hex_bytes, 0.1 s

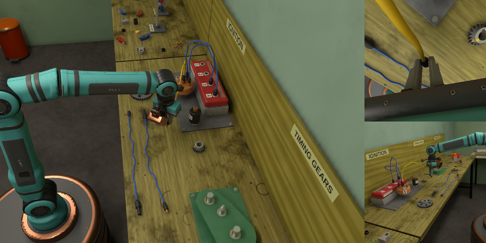R -29 939 946, 5 99 11, 88 0 -47, 14. Camera 1884, 2 71 71, 100 -3 0

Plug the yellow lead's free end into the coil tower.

8B484578A7F28DB83DFFF
